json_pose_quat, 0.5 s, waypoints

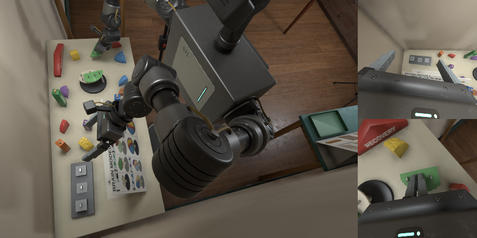R 296 -609 888, 32 -42 -85, -68 -72 10, 5. L 512 59 1331, 71 -1 -71, -32 -89 -31, 110. Base. Camera 484 281 1955, -36 -24 -90, -85 48 21
{"right": {"position": [0.296, -0.609, 0.888], "rotation": [0.143, 0.898, -0.343, 0.235], "gripper": 0.005}, "left": {"position": [0.512, 0.059, 1.331], "rotation": [0.086, -0.898, 0.214, -0.374], "gripper": 0.110}, "base": [0.000, 0.000, 0.000]}

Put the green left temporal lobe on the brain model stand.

{"right": {"position": [0.314, -0.582, 0.908], "rotation": [0.061, 0.984, -0.074, 0.151], "gripper": 0.000}, "base": [0.000, 0.000, 0.001]}
